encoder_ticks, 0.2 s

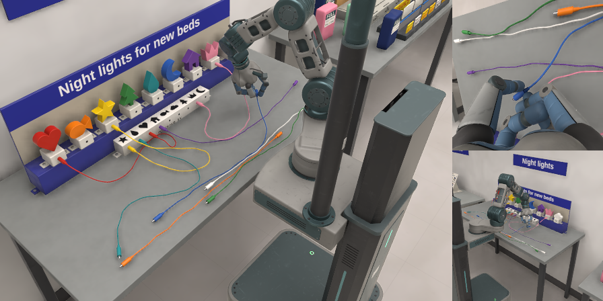R joints 61 -74 20 117 29 52 -52, 446 -192 79, -14 -34 -93, 71 63 -33, 3, tips 0 -21 157, -16 0 128, 0 1 145, 22 0 96. Torso joints 575. Base. Camera -391 924 1056, 49 -56 -67, -75 -66 0
2740,1209,2279,3374,2378,2641,1457,3,0,-21,157,-16,0,128,0,1,145,22,0,96,575,0,0,2048

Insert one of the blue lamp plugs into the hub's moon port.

2722,1197,2262,3364,2360,2626,1398,0,0,-7,150,-17,0,127,0,-11,136,23,0,99,575,0,0,2048
